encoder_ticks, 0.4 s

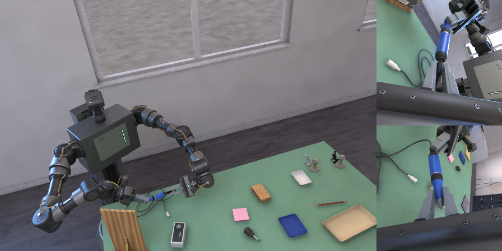R joints 72 44 -61 126 -53 -27 -149, 561 -100 167, 59 65 -48, 51 16 84, 17. L joints 90 9 -111 40 -49 95 -104, 586 36 135, -56 -80 -21, -63 25 74, 13. Torso joints 666. Base. Camera 1507 -569 1319, -62 53 -57, 69 72 -9
2869,2550,1359,3479,1440,1739,352,17,3071,2148,781,2498,1493,3127,860,13,666,0,0,2048

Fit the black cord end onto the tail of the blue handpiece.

2867,2551,1360,3480,1443,1738,351,0,3071,2143,785,2496,1492,3124,863,0,666,0,0,2048
